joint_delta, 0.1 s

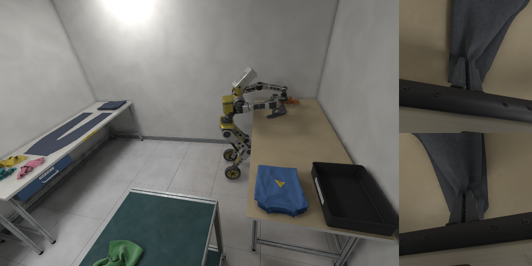R joints 96 12 -100 85 -84 82 -133, 449 3 830, 0 0 -100, 43 -90 0, 3. L joints 96 17 -109 44 -73 82 -76, 608 189 832, 0 0 -100, -98 19 0, 4. Torso joints 300. Base. Camera -172 -1970 1913, -11 84 -54, 99 5 -13

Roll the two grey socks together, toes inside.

R495494489505496486510501 L496514497524496488510499 T503
